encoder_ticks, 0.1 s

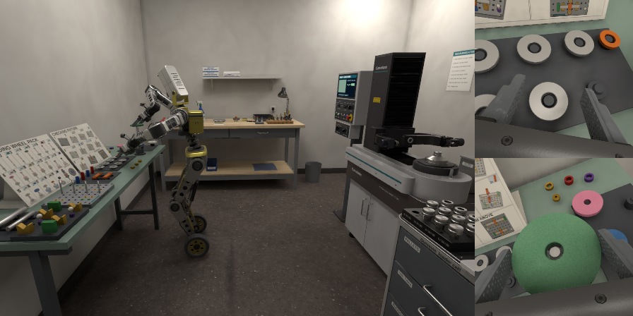R joints 128 11 -103 127 -101 96 130, 384 -44 213, 73 -23 -64, -29 -96 0, 99. L joints 73 71 -97 125 -144 33 49, 460 187 27, 64 -41 -65, -53 -85 0, 66. Torso joints 406. Base. Camera -49 2057 501, -16 -95 -27, -99 17 0
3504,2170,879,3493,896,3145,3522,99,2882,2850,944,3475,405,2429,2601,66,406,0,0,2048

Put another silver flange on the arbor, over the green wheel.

3472,2149,842,3507,854,3136,3568,89,2862,2836,925,3453,348,2408,2639,66,404,0,0,2048
